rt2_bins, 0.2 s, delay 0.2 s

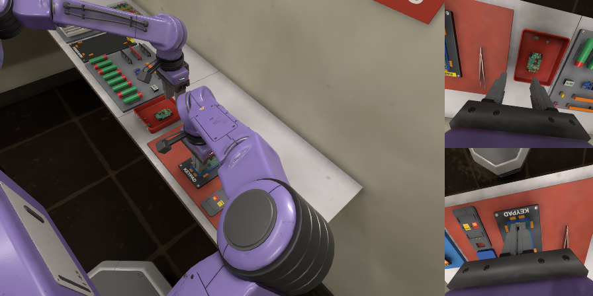R 468 25 819, 0 0 -100, 9 100 0, 5. L 548 224 864, 0 0 -100, 9 100 0, 50. Base. Camera 215 -264 1406, 46 39 -80, 71 -70 6

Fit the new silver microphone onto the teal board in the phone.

0 128 128 128 128 128 128 238 128 128 128 128 128 128 119 128 128 128
